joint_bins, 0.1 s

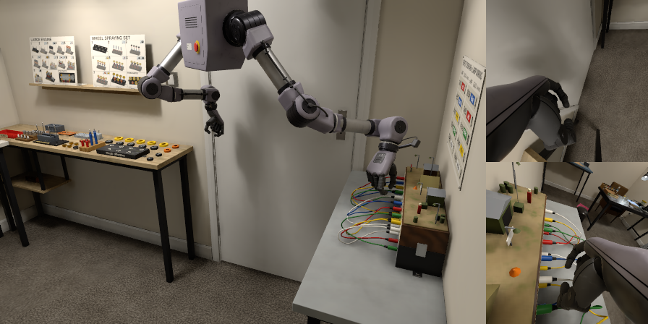R joints 13 35 61 15 -101 160, 337 -634 118, 18 -15 -97, -98 -14 -16, 15, tips 15 26 109, 23 67 110, 5 43 73, -11 40 65, -27 38 59. L joints -52 2 136 0 -76 0, 89 279 137, -48 3 -87, -87 2 48, 11, tips 15 -28 108, 22 -64 110, 5 -44 74, -11 -40 66, -27 -38 59. Torso joints 792. Base. Camera -604 -1338 646, 45 82 -35, 87 -49 -3

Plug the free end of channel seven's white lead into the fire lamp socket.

112 129 152 129 125 125 38 128 128 128 128 128 128 128 128 128 128 128 128 128 128 128 128 128 128 128 128 128 28 128 128 128 128 128 128 128 128 128 128 128 128 128 128 128 128 128 128 128
